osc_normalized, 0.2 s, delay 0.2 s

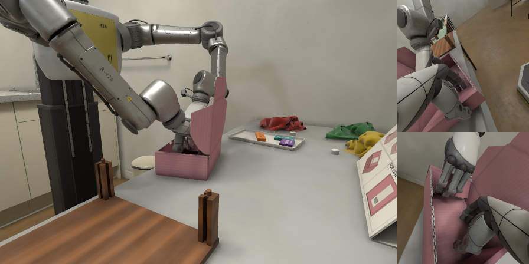R 625 -66 778, 1 0 -100, 39 92 1, 53, tips 13 16 134, 25 85 135, 6 85 135, -12 85 131. L 543 48 803, -5 6 -100, -17 98 6, 47, tips 13 -18 134, 25 -80 135, 6 -83 135, -11 -78 131. Base. Camera 980 -608 1037, -50 83 -24, 85 52 1

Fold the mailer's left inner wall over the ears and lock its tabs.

[-0.001, 0.003, 0.001, 0.000, 0.000, 0.000, 0.03, 0.000, 0.003, 0.006, 0.000, 0.000, 0.000, 0.004, -0.006, 0.004, 0.000, 0.000, 0.000, -0.001, 0.003, -0.012, -0.003, -0.020, 0.003, 0.56, 0.003, -0.021, -0.001, -0.003, 0.016, -0.006, 0.000, 0.011, 0.000, 0.000, 0.011, 0.000, 0.000, 0.000, 0.000]
